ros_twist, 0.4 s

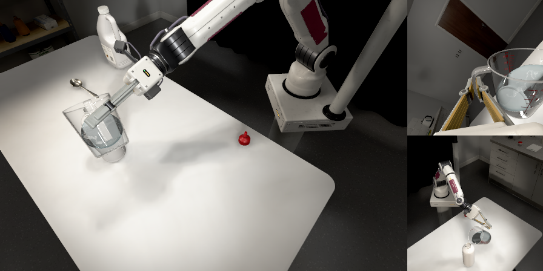R 729 442 324, 68 70 -21, 42 -61 -68, 7. Camera 500 797 691, -2 -63 -78, -100 5 -1

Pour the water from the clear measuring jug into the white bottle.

twist: {linear: {x: 0.007, y: -0.015, z: 0.025}, angular: {x: 0.14, y: 0.10, z: 0.00}}
gripper: {position: 0.000}
